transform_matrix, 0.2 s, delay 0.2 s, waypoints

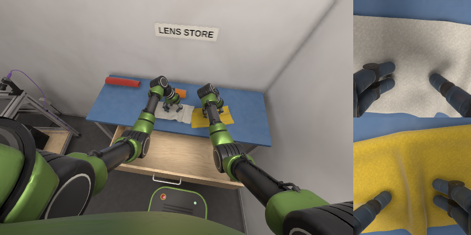R 635 -121 862, 0 1 -100, -23 97 1, 52, tips 0 -35 145, 12 34 147, -12 34 147. L 630 128 863, 0 1 -100, 1 -100 -1, 43, tips 0 31 145, 12 -30 146, -12 -29 146. Base. Camera 102 12 1670, 51 9 -86, 17 -99 0
right matrix: -0.974 -0.227 0.004 0.635 -0.226 0.974 0.006 -0.121 -0.005 0.005 -1.000 0.862; gripper: 0.052; thumb: 0.000 -0.035 0.145; index: 0.012 0.034 0.147; middle: -0.012 0.034 0.147
left matrix: 1.000 0.005 -0.005 0.630 0.005 -1.000 0.015 0.128 -0.005 -0.015 -1.000 0.863; gripper: 0.043; thumb: 0.000 0.031 0.145; index: 0.012 -0.030 0.146; middle: -0.012 -0.029 0.146
base: 0.000 0.000 0.000

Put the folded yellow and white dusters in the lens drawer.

right matrix: -0.975 -0.224 0.006 0.635 -0.224 0.975 -0.002 -0.121 -0.005 -0.003 -1.000 0.857; gripper: 0.051; middle: -0.012 0.033 0.146
left matrix: 1.000 0.003 0.001 0.630 0.003 -1.000 0.004 0.128 0.001 -0.004 -1.000 0.856; gripper: 0.044
base: 0.000 0.001 0.000
